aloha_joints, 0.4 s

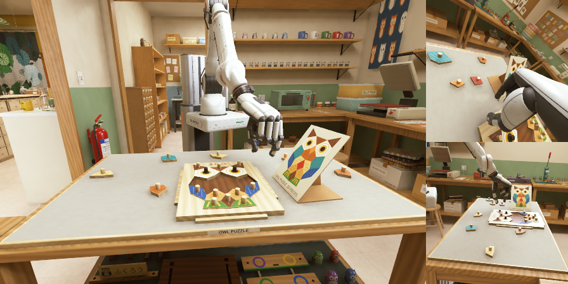R joints 20 20 120 65 26 -109, 615 -102 905, 3 -2 -100, 95 31 2, 26, tips 21 33 177, 21 100 179, 9 60 103, -14 59 92, -30 56 83. Torso joints 545. Base. Camera 1107 -564 1119, -85 45 -27, 48 88 -1
[0.355, 0.355, 2.088, 1.137, 0.455, -1.908, 0.19, 0.021, 0.033, 0.177, 0.021, 0.100, 0.179, 0.009, 0.060, 0.103, -0.014, 0.059, 0.092, -0.030, 0.056, 0.083, 0.545, 0.000, 0.000, 0.000]

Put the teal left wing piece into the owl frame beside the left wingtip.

[0.179, 0.336, 2.115, 1.131, 0.449, -1.874, 0.19, 0.021, 0.033, 0.177, 0.021, 0.100, 0.178, 0.009, 0.062, 0.106, -0.014, 0.057, 0.093, -0.030, 0.056, 0.084, 0.545, 0.000, 0.000, 0.000]
